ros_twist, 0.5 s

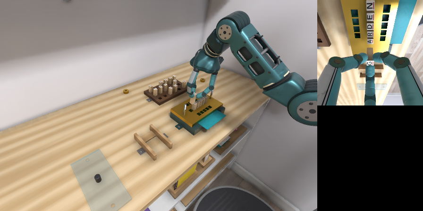R 411 87 928, -1 22 -98, -90 42 11, 13, tips 0 -14 152, 13 7 153, -13 8 152. Base. Camera 95 487 1261, 62 -47 -63, -58 -81 2

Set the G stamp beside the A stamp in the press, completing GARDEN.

twist: {linear: {x: -0.002, y: -0.002, z: -0.062}, angular: {x: 0.00, y: 0.00, z: 0.00}}
gripper: {position: 0.000}
thumb: {thumb_x: 0.000, thumb_y: 0.000, thumb_z: 0.000}
index: {index_x: 0.000, index_y: 0.000, index_z: 0.000}
middle: {middle_x: 0.000, middle_y: 0.000, middle_z: 0.000}
cmd_vel: {linear: {x: 0.000, y: 0.000}, angular: {z: 0.000}}
